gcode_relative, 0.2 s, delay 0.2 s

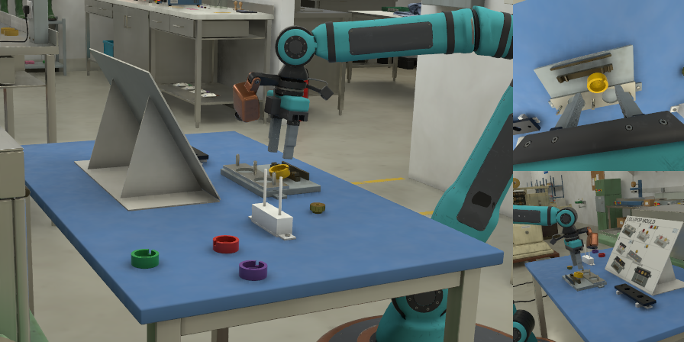R 361 -115 78, 11 1 -99, -8 100 0, 58. Camera 1091 1527 476, -37 -90 -24, -93 37 3

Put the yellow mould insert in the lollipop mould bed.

G91 G1 X-0.3 Y-0.1 Z0.1
